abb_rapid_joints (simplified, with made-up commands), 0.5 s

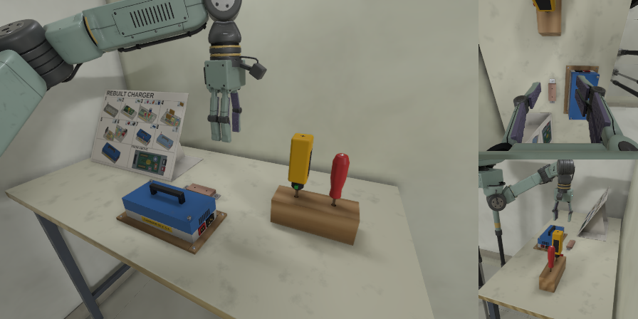R joints -43 115 75 97 63 101 30, 691 -89 1031, 0 0 -100, -100 -2 0, 62. Torso joints 618. Base. Camera 274 -333 1182, 80 42 -43, 46 -89 -3
MoveAbsJ [-43.2,114.5,75.0,96.7,63.4,100.7,29.7], v10, fine, tool0;
g_MoveTo 61.9;
Set_torso [617.8];
Set_base [0.0,0.0,0.0];

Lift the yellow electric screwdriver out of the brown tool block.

MoveAbsJ [-23.6,118.7,79.7,80.6,62.6,103.3,25.7], v300, fine, tool0;
Set_base [-0.2,0.1,0.0];
